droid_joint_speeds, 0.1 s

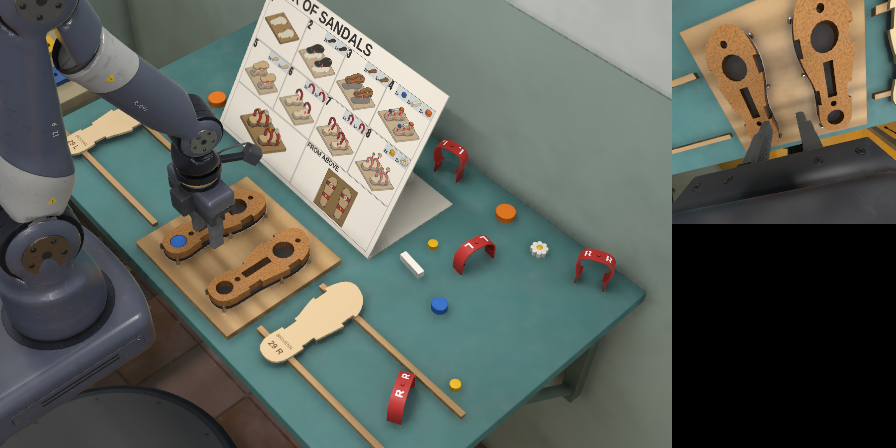R joints 8 18 128 1 34 -9, 306 -34 74, 0 1 -100, 0 -100 -1, 36. Torso joints 481. Base. Camera -179 -897 1176, 44 50 -75, 76 -65 0

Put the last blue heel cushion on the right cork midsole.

[0.59, 0.37, -0.62, 0.00, 0.25, -0.59, 0.67, 0.000, 0.000, 0.000, 0.00]
